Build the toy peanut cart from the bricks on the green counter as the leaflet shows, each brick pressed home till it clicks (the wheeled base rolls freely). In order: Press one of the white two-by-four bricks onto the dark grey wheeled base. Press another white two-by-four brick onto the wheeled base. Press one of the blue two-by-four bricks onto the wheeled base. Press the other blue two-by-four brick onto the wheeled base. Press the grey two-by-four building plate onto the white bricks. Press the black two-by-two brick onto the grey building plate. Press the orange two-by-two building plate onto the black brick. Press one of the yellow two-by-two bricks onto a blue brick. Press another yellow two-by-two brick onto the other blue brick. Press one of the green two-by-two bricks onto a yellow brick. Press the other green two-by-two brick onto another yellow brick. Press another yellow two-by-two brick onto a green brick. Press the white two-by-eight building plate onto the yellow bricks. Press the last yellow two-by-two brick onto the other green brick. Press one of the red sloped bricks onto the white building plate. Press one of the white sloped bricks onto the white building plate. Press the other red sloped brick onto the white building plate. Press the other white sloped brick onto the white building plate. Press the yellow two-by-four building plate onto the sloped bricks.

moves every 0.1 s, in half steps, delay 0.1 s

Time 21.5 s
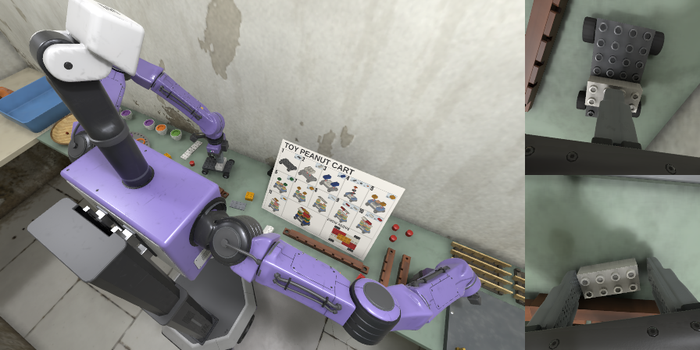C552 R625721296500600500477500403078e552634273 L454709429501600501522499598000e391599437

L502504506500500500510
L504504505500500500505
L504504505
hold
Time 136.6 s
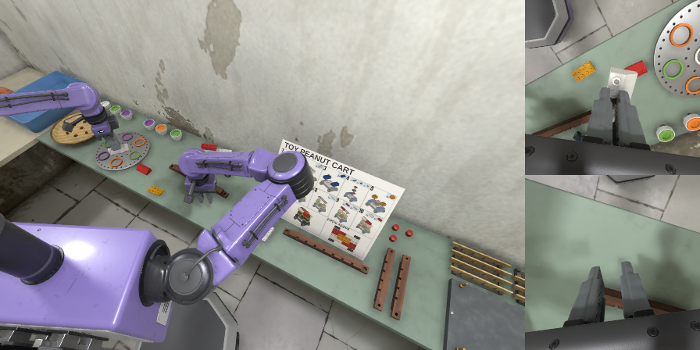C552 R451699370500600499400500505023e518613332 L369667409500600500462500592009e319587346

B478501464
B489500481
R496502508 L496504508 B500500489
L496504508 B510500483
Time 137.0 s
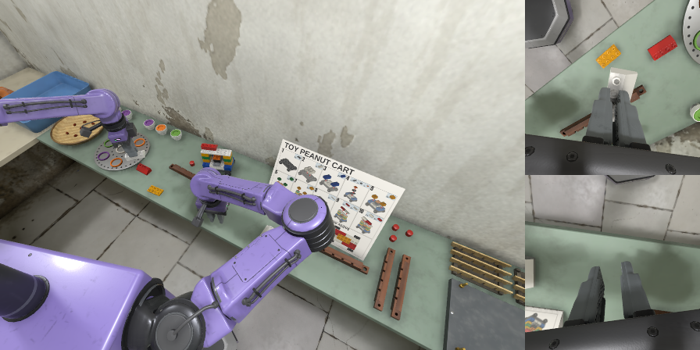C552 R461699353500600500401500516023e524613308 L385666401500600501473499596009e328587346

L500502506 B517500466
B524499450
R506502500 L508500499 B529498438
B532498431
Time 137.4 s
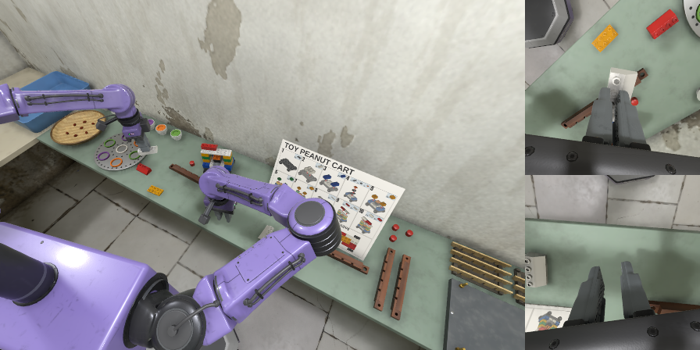C552 R470699355500600500403500525023e529613304 L398667410500600500481500598009e336587358

L504502501 B534498430
B533498432
R499498498 B530498437
L499498498 B526499447
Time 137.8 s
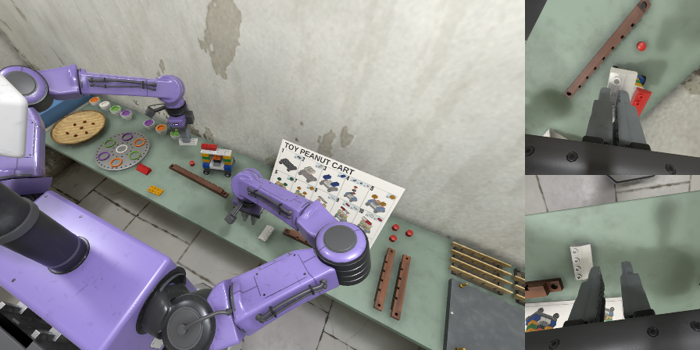C552 R492699353500600500410500544023e539613290 L433667421500600500502500600009e362587384

R499498496 B520499461
B512500475
L493498498
R494496500 L491498499
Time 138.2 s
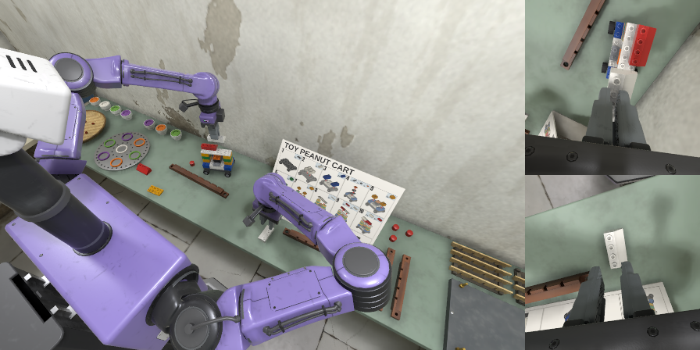C552 R506700349499600500417500555023e544613281 L456667425500600500515500599009e381587396

hold
hold
R503502501
hold
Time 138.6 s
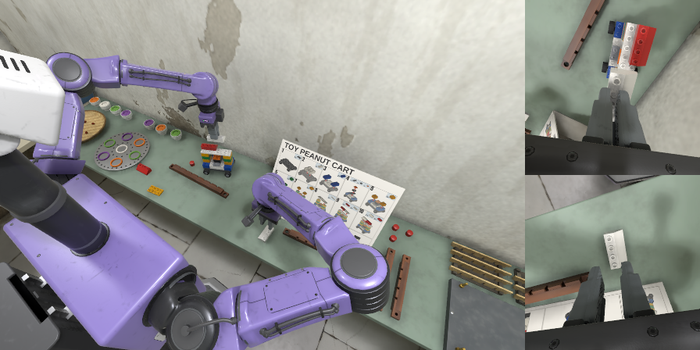C552 R505699349500600500417500555023e544613281 L455667424500600500515500599009e380587396

hold
L497498499
hold
hold
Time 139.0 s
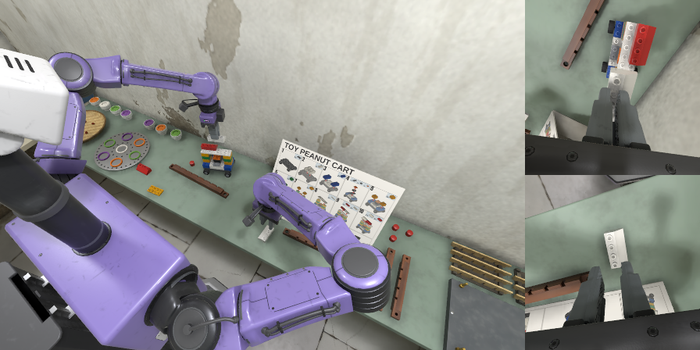C552 R505699349500600500417500555023e544613282 L455667424500600500515500599009e380587396

hold
L506510511
L512524524
L520550538
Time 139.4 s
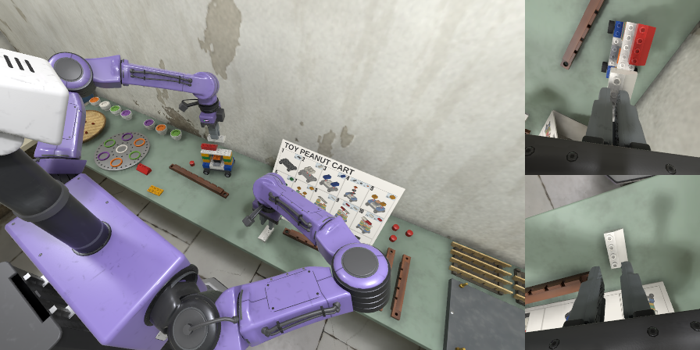C552 R505699349500600500417500555023e544613281 L456667425500600500515500599009e380587396

L525570545
L519572534
L510558518
L502534506
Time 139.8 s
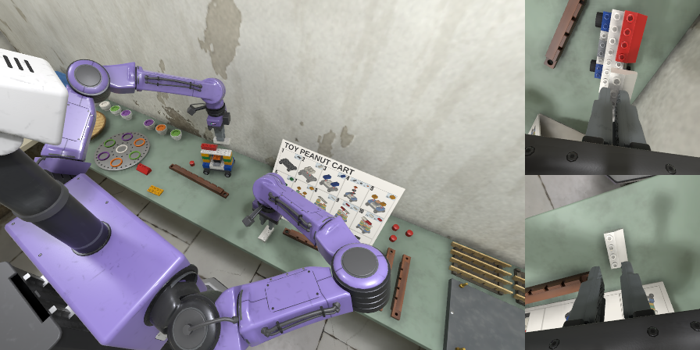C552 R506699349500600500417500555023e544613281 L459678431499600500515500599009e387594399

hold
hold
hold
hold
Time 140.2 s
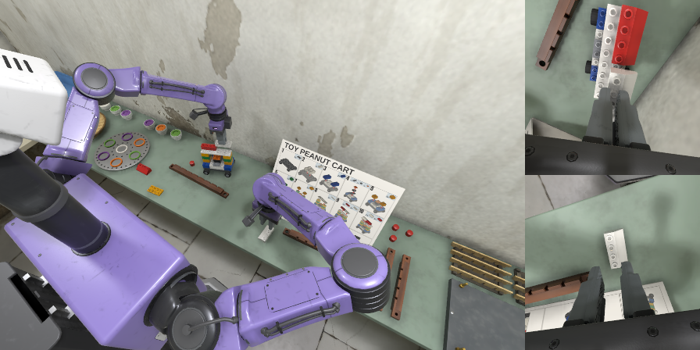C552 R505699349500600500417500555023e544613281 L459682432500600500515500599009e388596400

L500502500
L500506500498500501500
L499520498
L500534500
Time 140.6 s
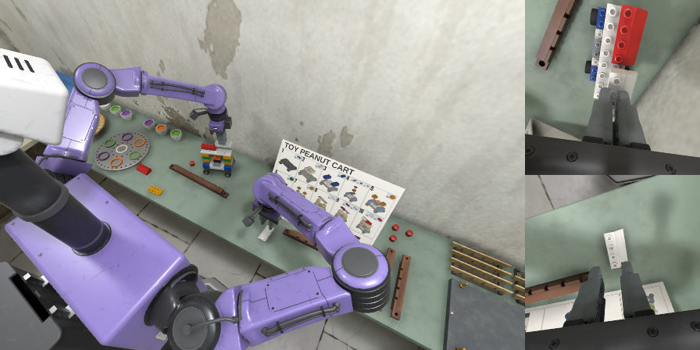C552 R505699349500600500417500555023e544613281 L459682432500600500515500599009e388596400

L498532501
L496522501
L496510499e494508506
L497510499
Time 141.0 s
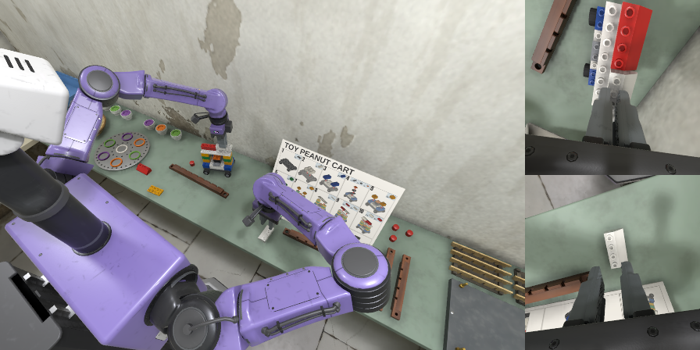C552 R506699349500600500417500555023e544613281 L459687432500600499515501599009e389598401

L499514498
L500522500
L500530500
L498534501
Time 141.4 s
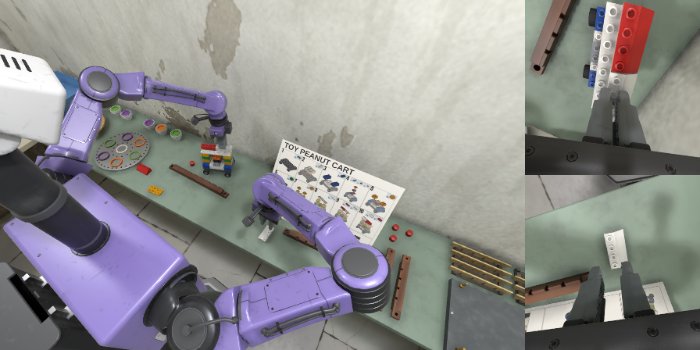C552 R505699349500600500417500555023e544613282 L459689432500600500515500599009e389599402

L496518501
L496506501
L498502501
hold
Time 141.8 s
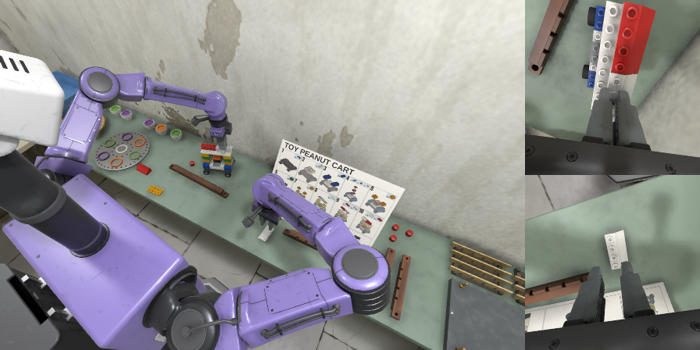C552 R505699349500600500417500555023e544613282 L459689432501600500515500599009e389599402

hold
hold
L498502501501500502510
L498502501501500502508
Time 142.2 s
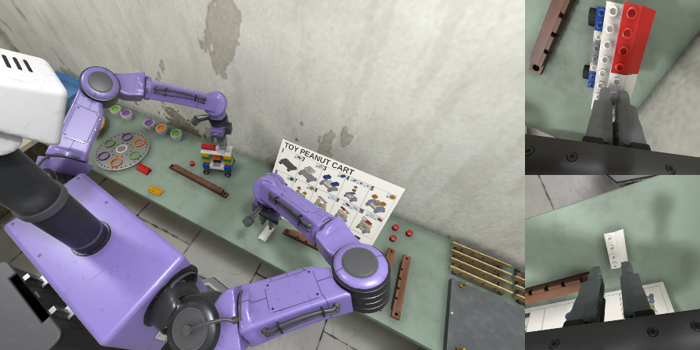C552 R505699349500600500417500555023e544613282 L459689432500600500515500599009e389599402

hold
hold
L497492499
L496476499
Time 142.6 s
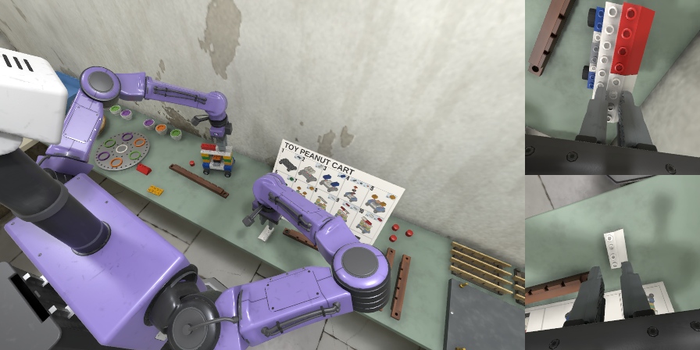C552 R505699349500600500417500555023e544613282 L459690432499600500515500599017e389599402

L474466498499504498500
L438464497499506498500
L396476495500510500506e396478497
L368494494500512500500e375488496
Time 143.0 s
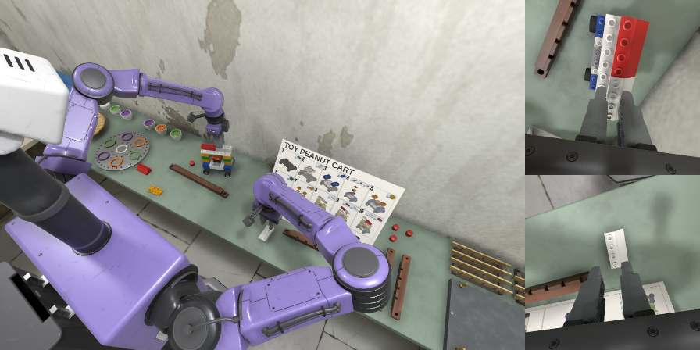C552 R506699349500600500417500555023e544613282 L455685432500600500516500599017e384596401

L353512492500514500500e363502491
L350520491498516501500e359514484
L350526491499518503500e359530478
L350528491499520503500
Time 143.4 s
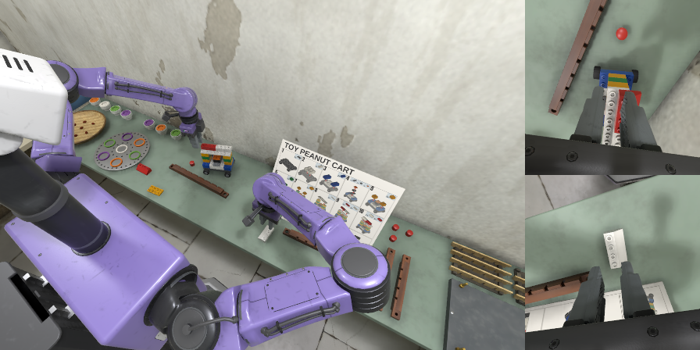C552 R505699349500600500417500555023e544613281 L430685431501600500524500597023e360595400

L350530491501520502500
L348532492500520500500
L372530493500516500500e375600443
L412522493499512503500e415588456
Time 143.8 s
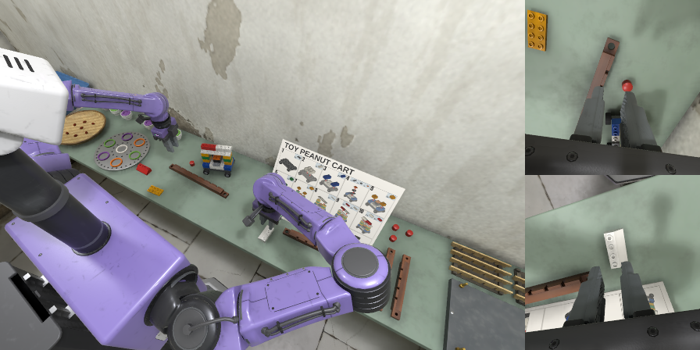C552 R505699349500600500417500555023e544613281 L404690430501600500535499593023e334605393

L444514497e446582469
L463510497499506504500e460600473
L472508496499506503500e469664468
L468510498e486684463
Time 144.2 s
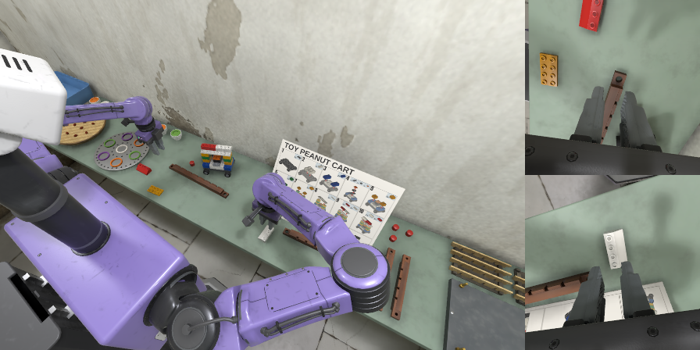C552 R505699349500600500417500555023e544613281 L391693430501600500541500591023e321622386

L460510500e493644458
L456512501501502502500e494582462
L456512499e488544464
L432516497501506502500e479540446
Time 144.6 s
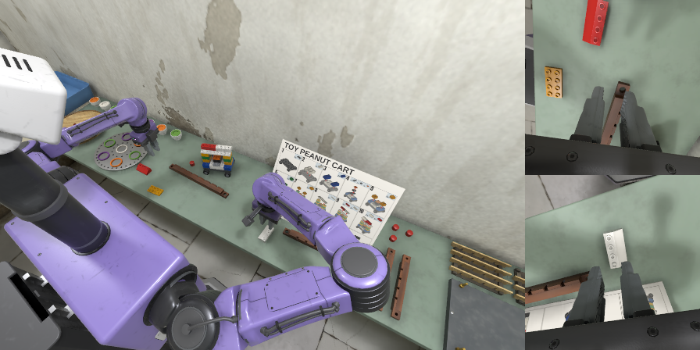C552 R505699349500600500417500555023e544613281 L385694430501600499543500590023e318648379

L403522497501508502500e479554427
L400522496501508502500
L422518498
L458510499
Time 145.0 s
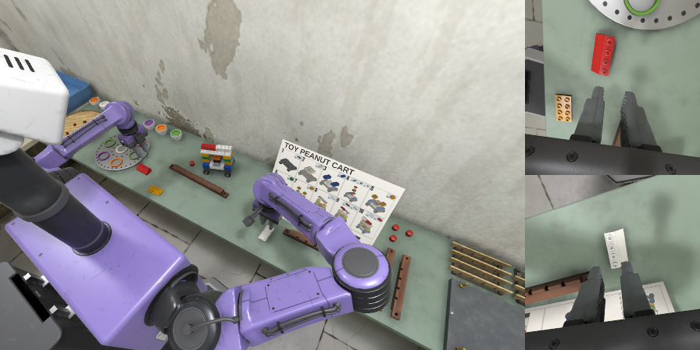C552 R505699349500600500417500555023e544613281 L371698429501600500547500588023e315657368

hold
hold
hold
hold
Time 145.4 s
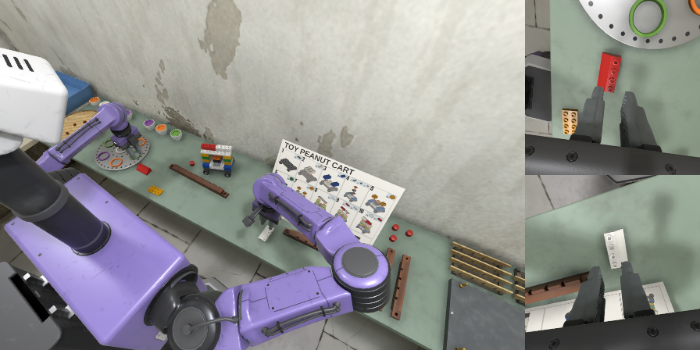C552 R506699349500600500417500555023e544613282 L366699429500600500548500588023e314660365

L498530501
L498558501500502500500e512536486
L500580500e519548479
L500582500e519546479
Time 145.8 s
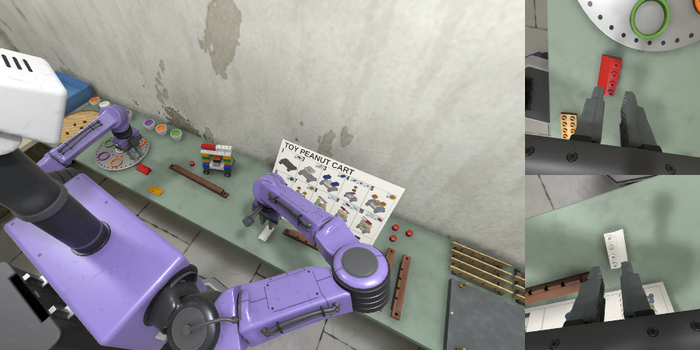C552 R505699349500600500417500555023e544613282 L366703429500600500548500588023e315662364

L500570500e510524486
L500554500e500504494
L500530500e495494497
hold
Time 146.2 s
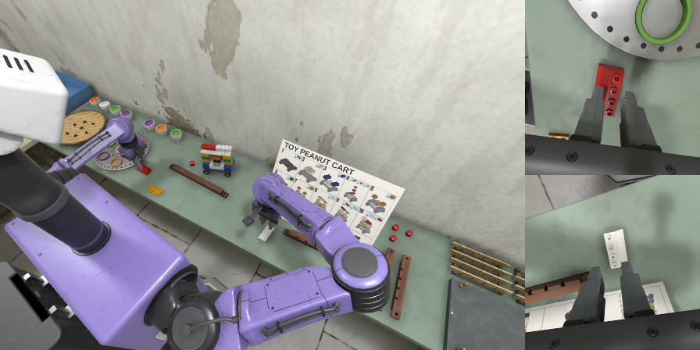C552 R505699349500600500417500555023e544613281 L366716429500600500548500588023e317667361

hold
hold
L500500500500500500477
hold
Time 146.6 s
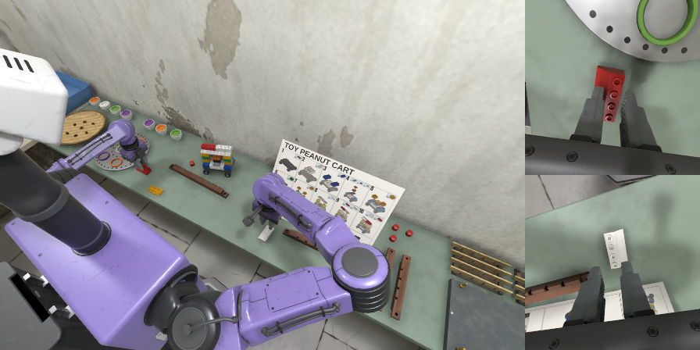C552 R505699349500600500417500555023e544613281 L366718429500600500548500587023e317666361

hold
hold
L500496500
L500482500
L500458500
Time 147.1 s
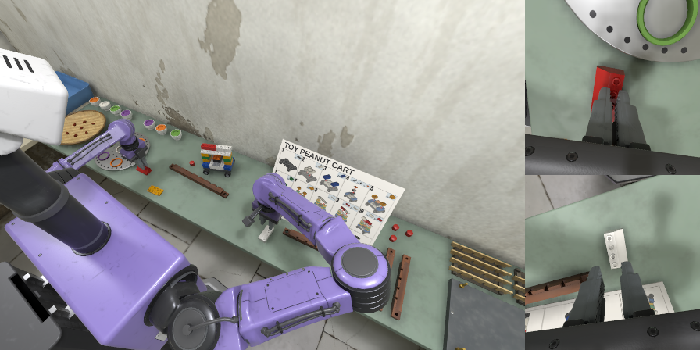C552 R505699349500600500417500555023e544613281 L366718429500600500548500587009e317666361

L506420500500498500500e487466517
L516390499500496500500e485446532
L550382499500494500500e489422558
L588392499500492500500
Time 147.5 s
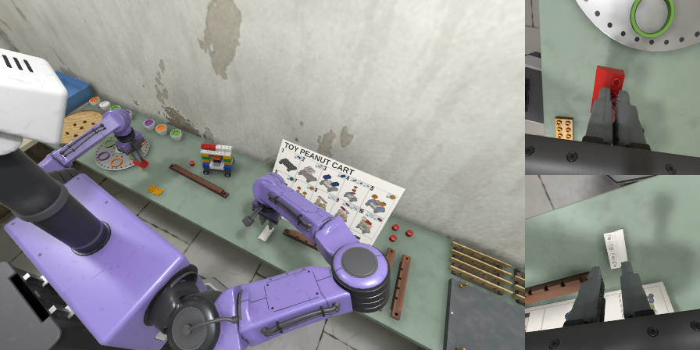C552 R505699349500600500417500555023e544613281 L367703429500600501547499588009e315661364

L622412501498488501500e516348608
L640432499497484499500
L649448499499482498500
L653458499499482498500e609298591
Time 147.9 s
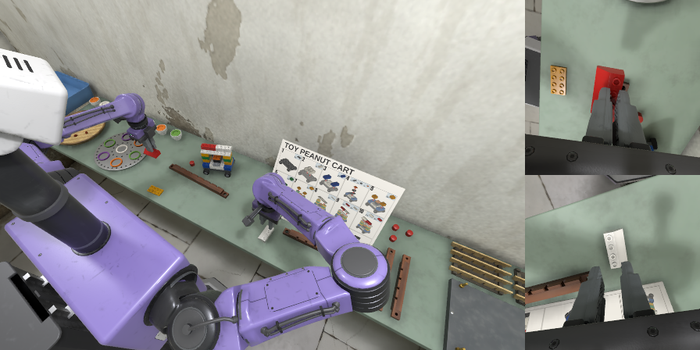C552 R505699349500600500417500555023e544613282 L388688429499600500540501592009e317636381

L655464499499482498500
L659466500501480497500
L659466500501480496500
L659468500501482496500
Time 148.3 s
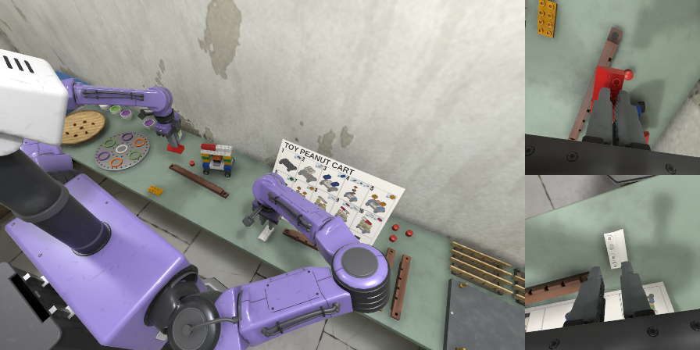C552 R505699349500600500417500555023e544613282 L415682429498600500529501596009e339604396

L659470500501484496500e647458527
L659476500501486497500e647476518
L651490500501486497500e640494512
L634506499499490498500
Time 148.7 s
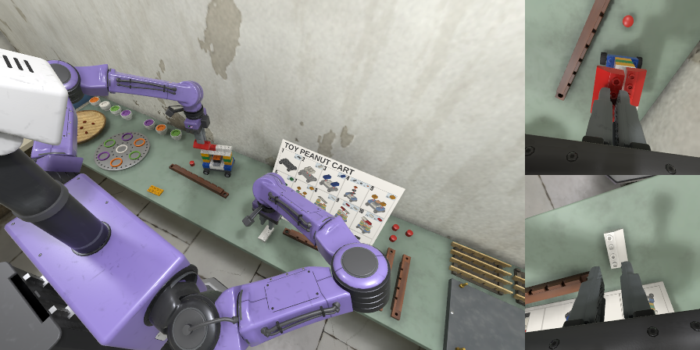C552 R505699349500600500417500555023e544613282 L443677428499600500520500598009e366595401

L590524501499492498500
L549534501501496497500
L516528503
hold
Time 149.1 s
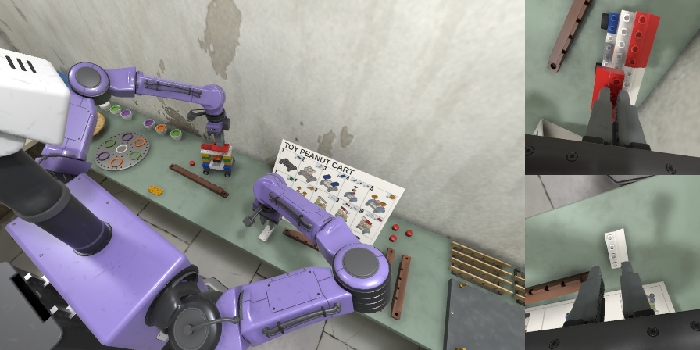C552 R506699349500600500417500555023e544613281 L458681428499600499515501599009e384596401

hold
hold
hold
L499502498
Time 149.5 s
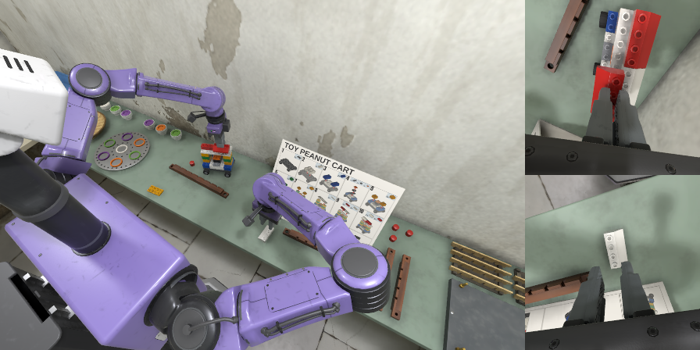C552 R505699349500600500417500555023e544613281 L458682428500600500515500599009e384597402

L497506499
L497522499
R500504500 L497534499
R502528499 L500532500
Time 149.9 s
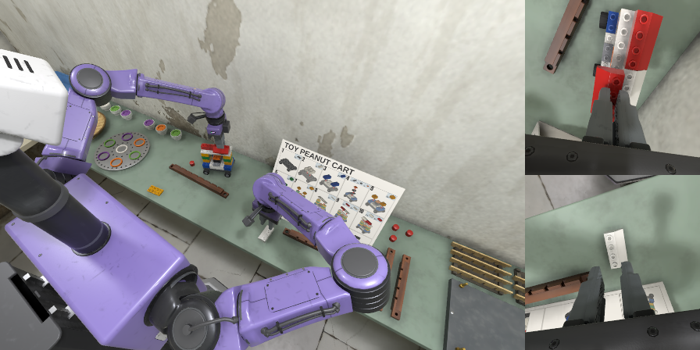C552 R505699349500600500417500555023e544613281 L458684428500600500515500599009e384598402

R502556499 L501520504
R502576499 L501510504
R500580500e502542520 L501506502
R500570500 L500506500
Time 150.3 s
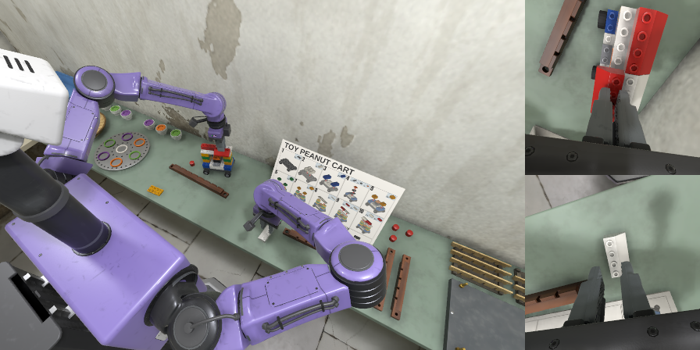C552 R506709349500600499417500555023e544616284 L458688428500600500515500599009e385599402

R500552500
R500530500 L500504500
hold
hold
